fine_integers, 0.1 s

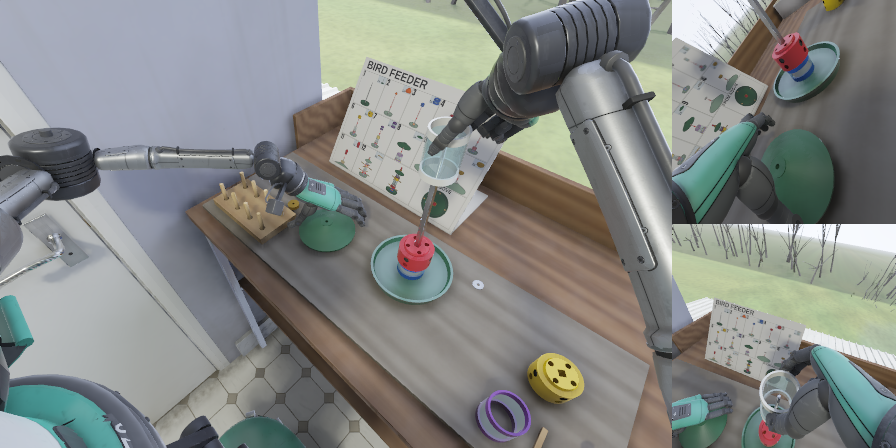R 587 -8 1291, 1 47 -88, 100 0 0, 51, tips 15 11 124, 24 77 125, 6 77 125, -10 43 56, -22 42 51. L 543 204 973, 5 2 -100, -71 71 -2, 96, tips 15 36 106, 21 -129 107, 4 -131 108, -13 -130 104, -31 -125 83. Base. Camera 200 -159 1538, 48 47 -74, 69 -73 -1
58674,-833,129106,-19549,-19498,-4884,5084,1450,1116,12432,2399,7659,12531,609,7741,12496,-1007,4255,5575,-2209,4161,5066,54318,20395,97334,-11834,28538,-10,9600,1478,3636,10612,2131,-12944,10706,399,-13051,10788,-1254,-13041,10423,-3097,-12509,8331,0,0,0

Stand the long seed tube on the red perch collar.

58599,-829,123568,-19514,-19492,-4872,3617,1591,3439,12046,2271,6443,12341,644,6610,12217,-1056,4209,5621,-2178,4160,5057,54309,20388,97338,-11836,28534,-6,9600,1534,3628,10685,2118,-12932,10691,394,-13052,10782,-1252,-13057,10413,-3093,-12523,8328,-2,11,1
